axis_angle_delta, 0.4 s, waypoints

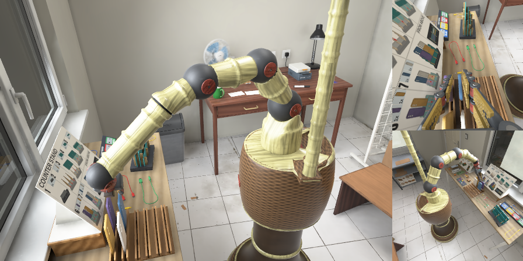R 704 173 131, 16 -63 -76, -98 -20 -4, 24. Base. Camera 325 1002 871, 5 -86 -51, -100 -3 -6

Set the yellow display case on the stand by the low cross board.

position: 0.9 15.0 -0.1; rotation: -0.90 0.37 0.22 5.4
base: 0.0 0.0 0.0
